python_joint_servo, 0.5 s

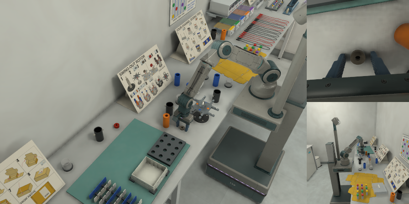R joints -40 55 29 88 -34 46 -7, 361 496 812, 1 0 -100, 100 -1 1, 53. Torso joints 511. Base. Camera -140 1497 2083, 42 -59 -69, -82 -58 -1
arm.servo_j([-0.693, 0.956, 0.512, 1.532, -0.596, 0.805, -0.114])
arm.gripper.move(0.053)
torso.move(0.511)
base.move(0.000, 0.000, 0.000)

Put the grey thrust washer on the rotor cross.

arm.servo_j([-0.695, 0.960, 0.512, 1.528, -0.596, 0.805, -0.114])
arm.gripper.move(0.027)
